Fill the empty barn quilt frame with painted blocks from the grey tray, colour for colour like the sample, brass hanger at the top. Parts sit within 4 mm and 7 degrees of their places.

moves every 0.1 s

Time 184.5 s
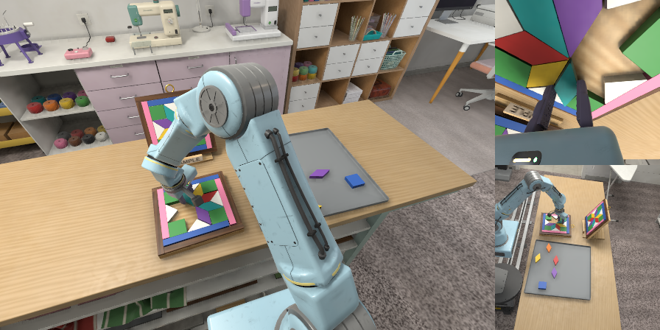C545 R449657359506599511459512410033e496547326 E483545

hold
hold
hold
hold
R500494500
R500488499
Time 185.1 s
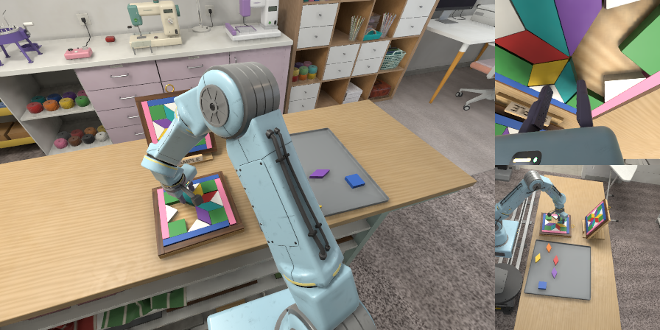C545 R449655359506599511459513410039e496546326 E483545

R504485500e510493498
R510486502499499500500
R522488506499498500500
R534490509499496500500
R546494512498495501500
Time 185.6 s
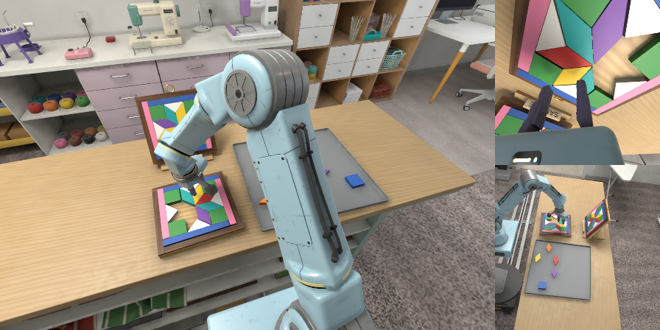C545 R461649362505599510463511408039e506541325 E483545

R553497514498494501500
R556499515498494501500
R556500514497494501500
R556500514497494500500
R556500514498494500500
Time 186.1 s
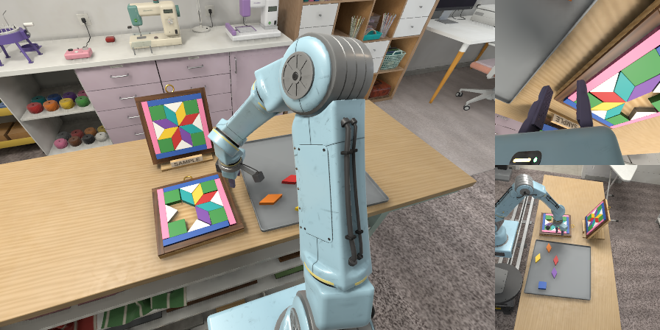C545 R491648370502600506474506404039e526537326 E483545

R556501515498494501500
R557501515498494501500
R557504515498494500500e538505504
R556506514498494500500
R555510514497494500500
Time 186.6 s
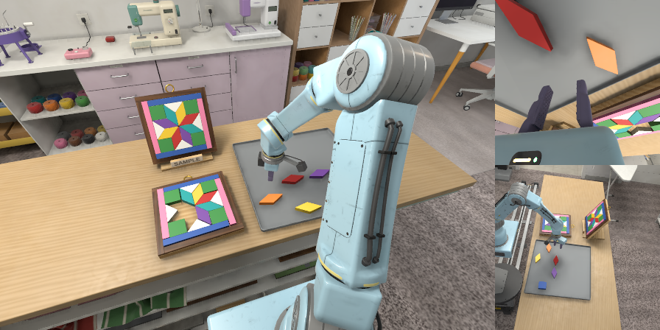C545 R521650379500600502485502401039e546538328 E483545

R552511514498495500500
R543512511498496500500
R532511508499497500500
R517508505499498500500
R507505502
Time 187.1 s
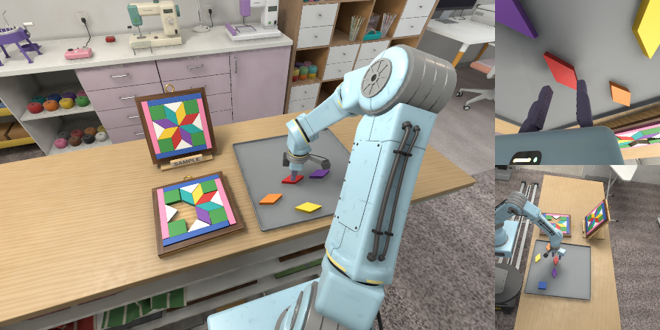C545 R539655383500600499491499400039e558544331 E483545

R502503501
hold
R500500500
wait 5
R500505500
R499510501
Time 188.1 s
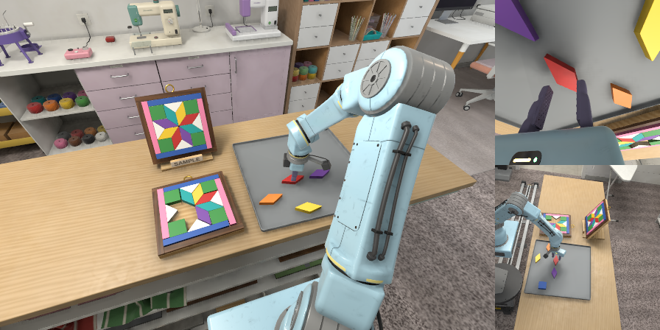C545 R539656383500600499491499400039e558544332 E483545

R499511501
R499509500
R500506500
R500503500
R500501500
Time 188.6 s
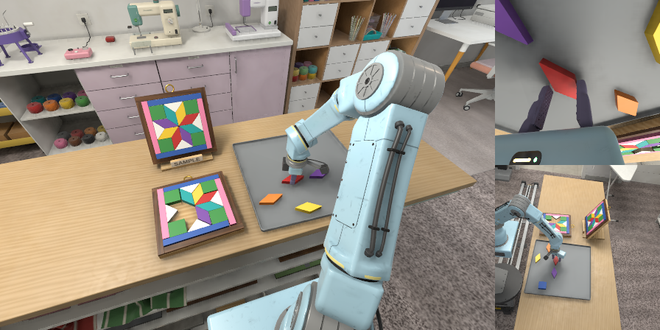C545 R539661384500600499491499400039e558547335 E483545

hold
R501500500500499500488
hold
R500500500
hold
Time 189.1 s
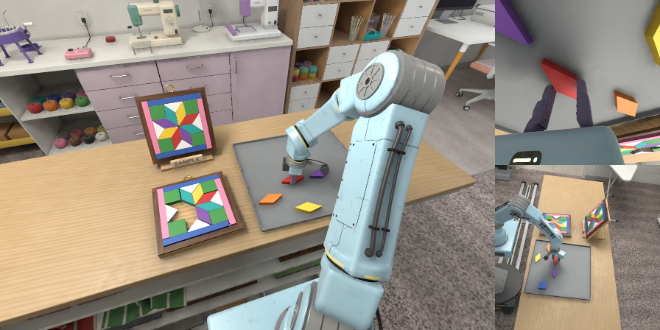C545 R539661384500600499492499400034e558547335 E483545

hold
hold
R500492500500500500490
R499483500500501500500
R496476498500503500500
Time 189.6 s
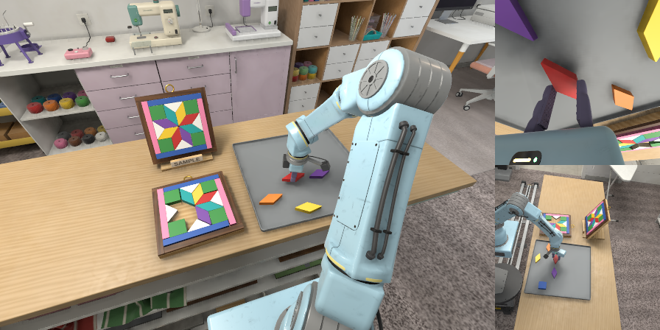C545 R538656384500600499491499400033e558545333 E483545

R491474496500506500500
R479476491501513500500
R466481486502520500500
R456488482502527500500
R450494480502532500500
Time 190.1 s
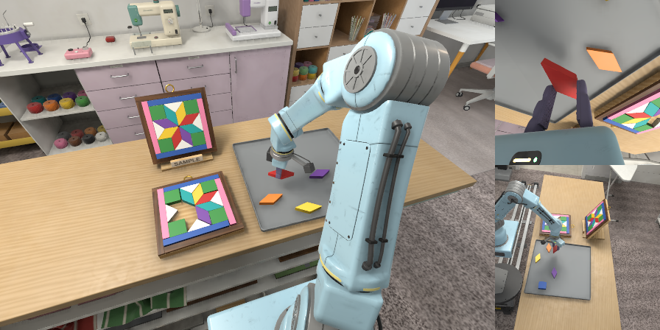C545 R522646377500600502456502410033e547536324 E483545

R447498479501533499500
R446500478501533499500
R447500478501534499500
R447499478501534499500
R447500478501534498500
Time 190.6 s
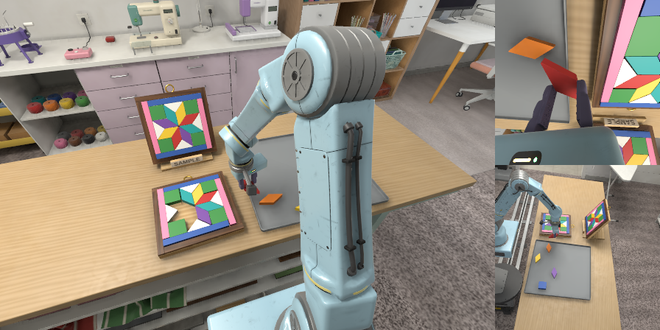C545 R493645364505600502411505454033e525533319 E483545

R446501477500535498500
R446503477500534499500
R447504478500534499500e465508497
R448506478499533498500e465510498
R451508479499531498500e465512498
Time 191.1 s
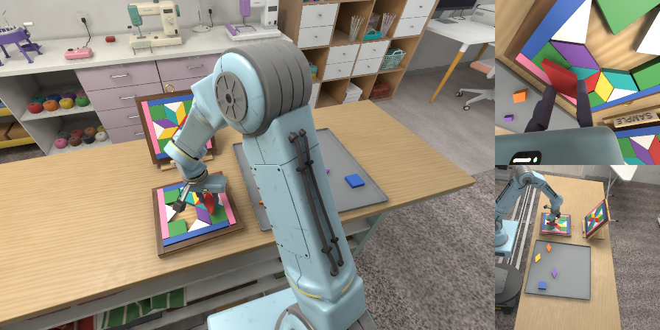C545 R464648352510599498402510516033e504536316 E483545

R460508483500525499500
R471507488500519500500
R484506493499511500500
R493504497499505500500
R498502499
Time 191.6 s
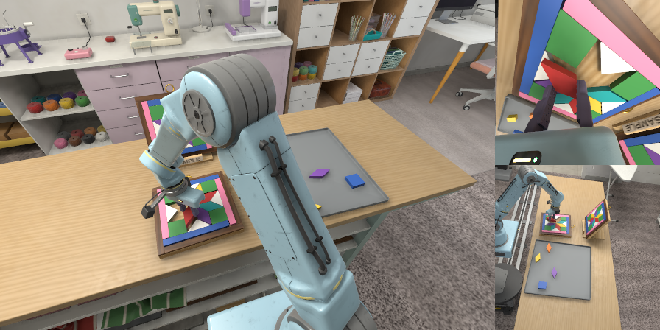C545 R453651347510599494409511540033e494540315 E483545

hold
hold
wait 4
R500503500501501500500
R500505500501501501500
R500507499
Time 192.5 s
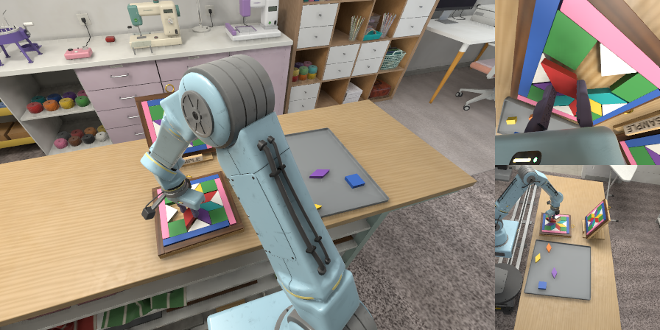C545 R453653347509599495409510541033e493541315 E483545

R501508499
R501509499
R501508499
R501505499
R501503499
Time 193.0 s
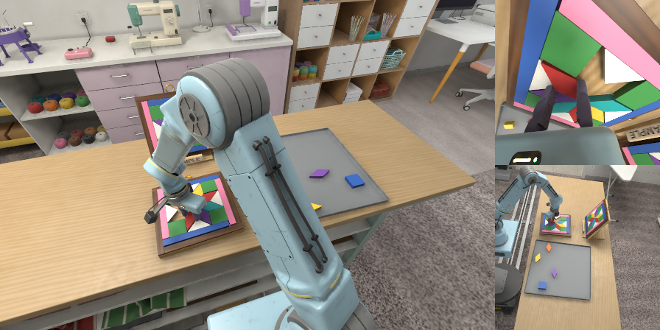C545 R454656346509599495409510541033e492542316 E483545

hold
hold
hold
R500500500500500500510
R500500500500500500506
hold
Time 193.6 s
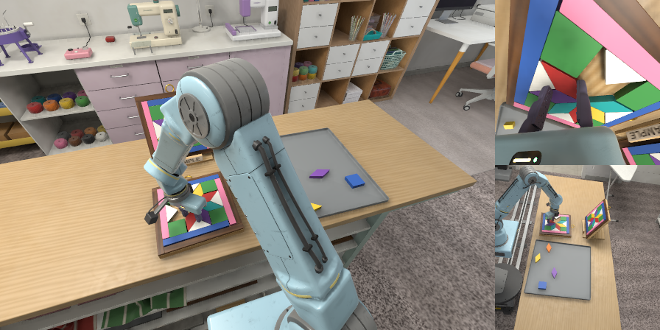C545 R454657346509599495409510541039e492542317 E483545

hold
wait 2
R499494500
R500488501
R503485502
R509485504500501500500
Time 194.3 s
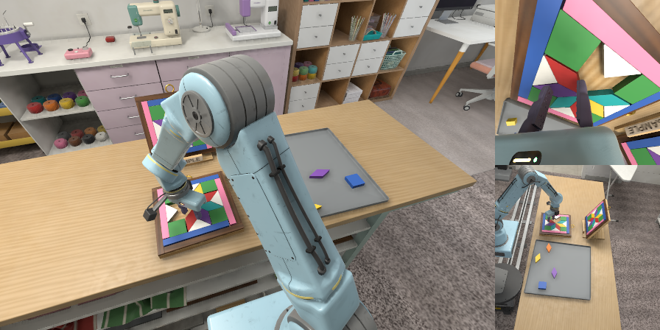C545 R454652346509599495409510541039e494540315 E483545

R521486509500502501500
R533490515500503501500
R543494521500504501500
R549497524500505501500
R554499525501505501500
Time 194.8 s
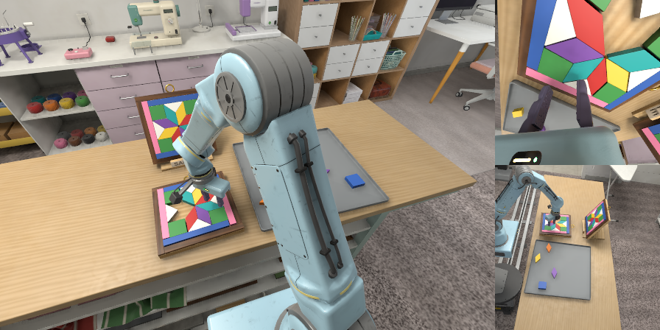C545 R470648354507600495411509546039e506536316 E483545

R553500525501505501500
R552500524501505501500
R553500525501505501500
R553500525501505500500e528501511
R552500525501505500500e528502512
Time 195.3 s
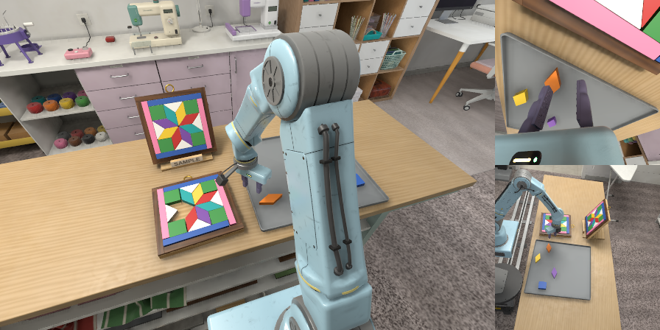C545 R502647369504600496417506555039e520534321 E483545

R553500525501505501500e526503511
R553500525501505501500
R553500525501505501500
R552500525501505501500
R552503525501505501500
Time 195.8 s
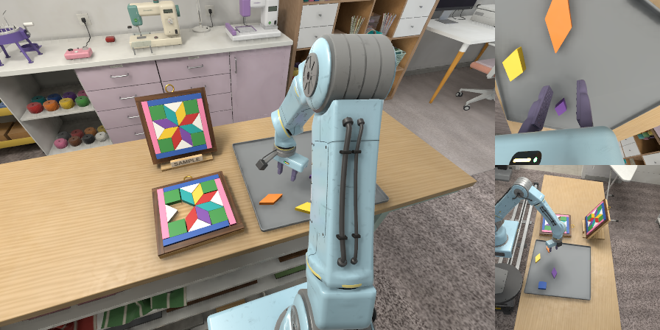C545 R531648383502600497422503562039e534537327 E483545

R553507525501505501500
R553510524501505501500
R548512523501505500500
R538512519501504500500
R528512513501503500500
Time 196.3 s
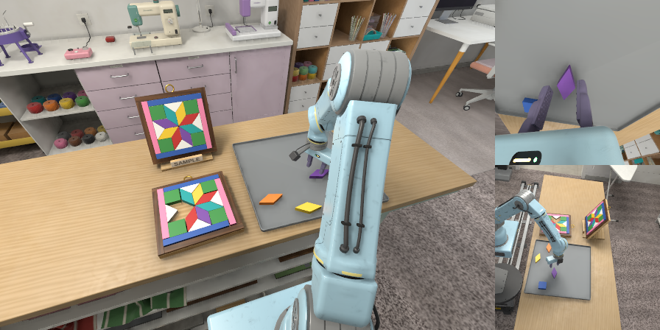C545 R557653396500600498428501569039e548546337 E483545

R517509507
R508506504500501500500
hold
R500501500
hold
hold
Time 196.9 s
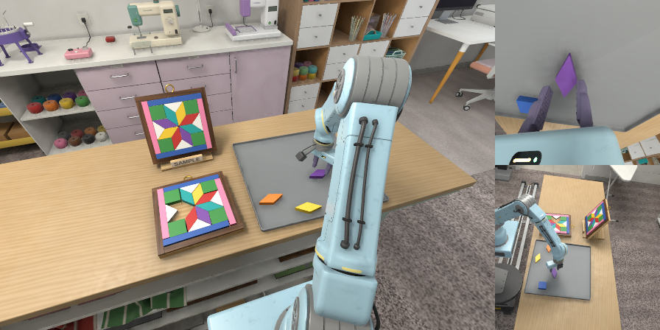C545 R561656398500600499429501570039e550549339 E483545

hold
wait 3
R501505500
R501510500
R501511500
R501509500
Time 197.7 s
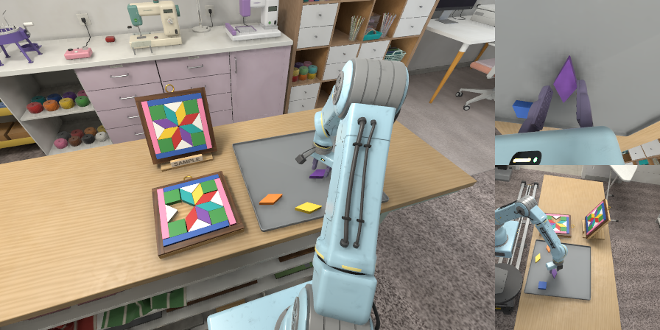C545 R562659398500600499429501570039e551550341 E483545

R501507499500501500500
R500505500
hold
hold
R500500500500500500488
hold
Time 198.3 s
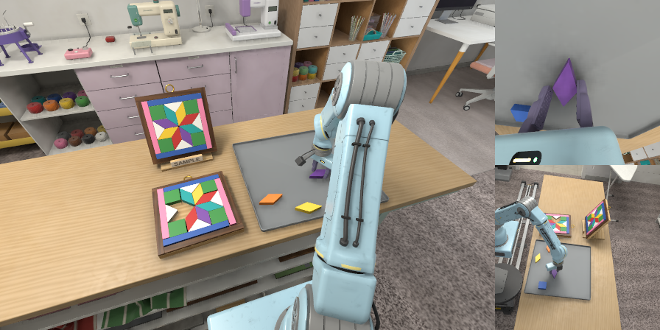C545 R562661398500600499429501571039e551551342 E483545

hold
hold
hold
hold
R500500500500500500490
hold
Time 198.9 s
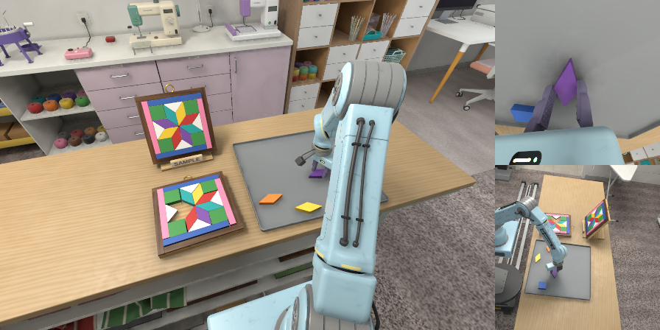C545 R562661398500600499429501571033e551551342 E483545

hold
hold
hold
R500491500
R499482499
R497475498500498500500e500487486
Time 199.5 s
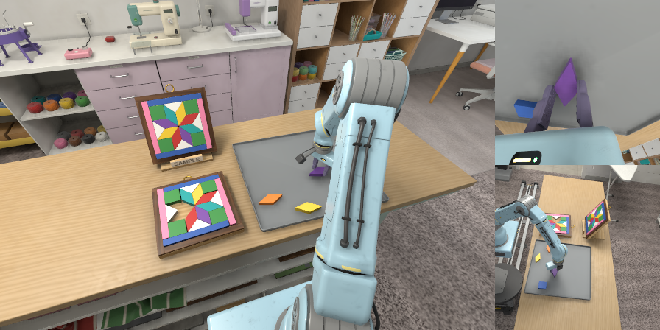C545 R562658398500600499430501571033e550549340 E483545

R493472497500494500500
R483474492500488500500
R471478488499481499500
R462487485499474498500
R457494483499470498500
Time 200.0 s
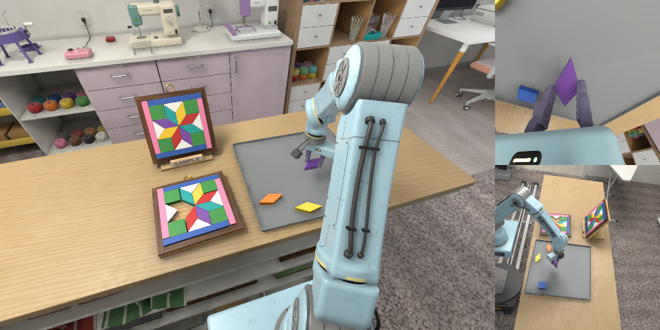C545 R552646394501600499415502553033e546541331 E483545

R456498482499469499500
R456499482500469499500
R455500481500469499500
R454500481500469498500
R454500482500469498500
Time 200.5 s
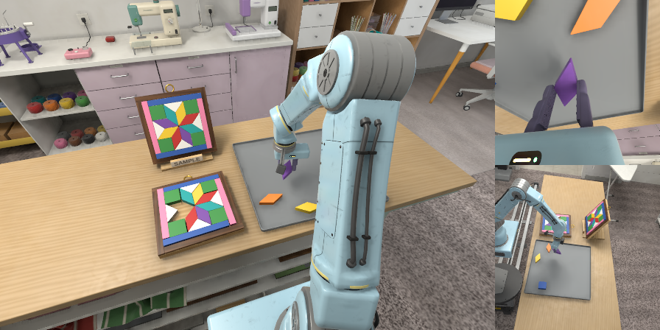C545 R525645383505600500401505490033e537536325 E483545

R455501482500469499500
R455501482500469499500
R456500483501470499500
R455499483501469499500
R454500482501468499500e487500498
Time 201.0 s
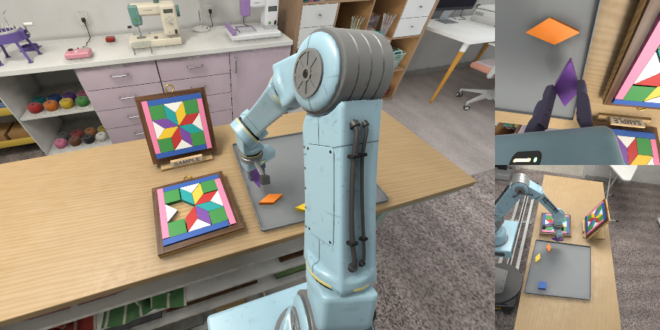C545 R501645373506600504423507436033e528534322 E483545

R454500482501469499500e487501500
R454500482501469499500
R454500482501469500500
R455501482501470500500
R455503482502469500500
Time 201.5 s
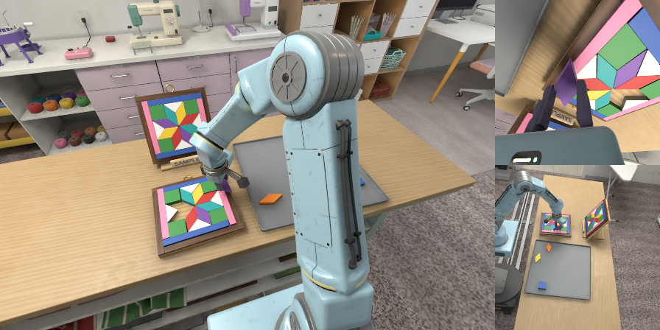C545 R478645364503600508467509406033e520535322 E483545

R454506482502469500500
R455508483501470500500
R458509484501472500500
R466509486501477500500
R475509490501483501500
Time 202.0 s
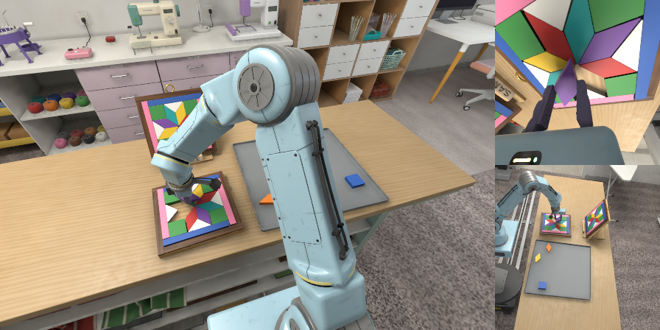C545 R453649353497599511526512404033e509541326 E483545

R485507494500490501500
R493505497500496500500
hold
hold
hold
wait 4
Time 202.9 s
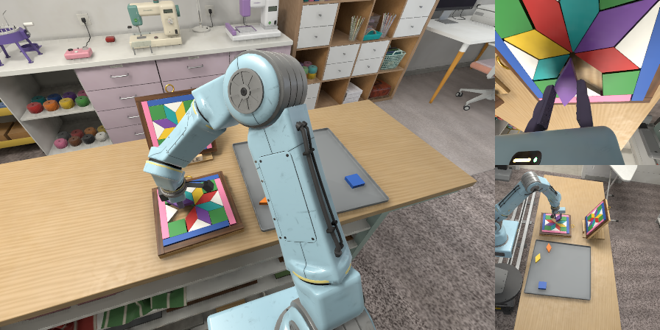C545 R449651351496599511535512407033e506542327 E483545

R499503500500499500500
R499505500
R499507500
R500508500
R500509501
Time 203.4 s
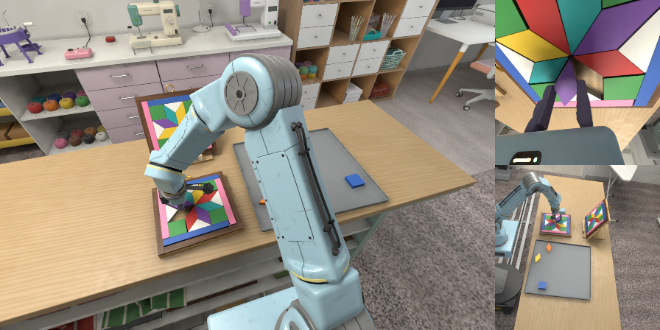C545 R449655351496599511535512407033e505544328 E483545

R499507501
R499505500
R499503500
hold
hold
hold
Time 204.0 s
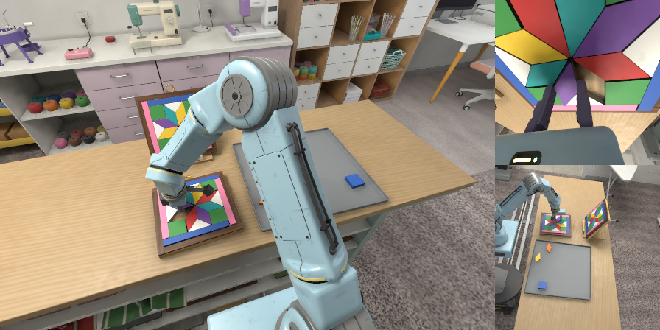C545 R448657352496599511535512407033e503545329 E483545

R500500500500500500510
R500500500500500500506
hold
hold
hold
hold
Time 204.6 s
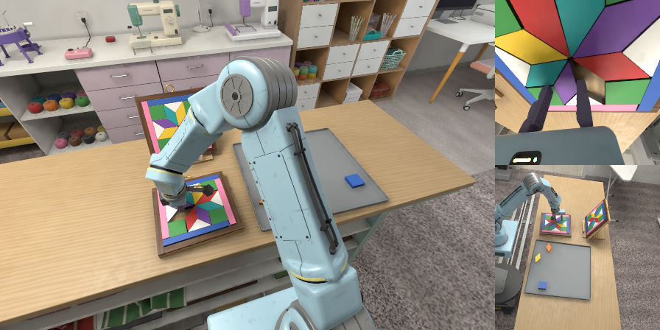C545 R448657352496599511535512407039e503545329 E483545

R500494500
R501488499
R505485499500501500500
R511485500500502500500
R524488500499505500500
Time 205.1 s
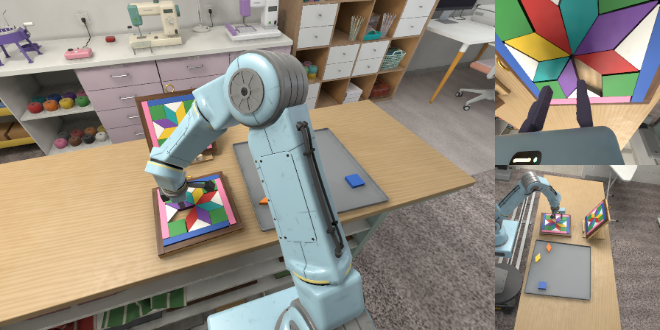C545 R451651351496599511534512407039e507542326 E483545

R538491500498508500500
R551494500498510499500e532485491
R557497501498511499500
R560499501498512499500
R562500501497512500500
